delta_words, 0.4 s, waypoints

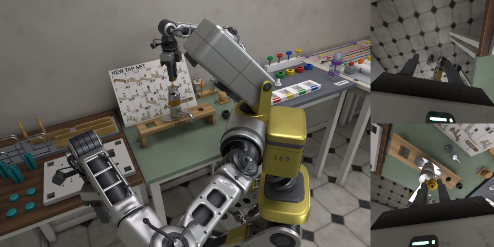R -92 467 1057, 0 100 1, 36 -1 93, 25. L -249 555 444, 0 100 0, 4 0 100, 65. Base. Camera 1535, -5 56 83, 100 8 0

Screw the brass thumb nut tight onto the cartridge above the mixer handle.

R left 4 down 2 near 17 tipaway 0 close 6 L right 0 B500500500
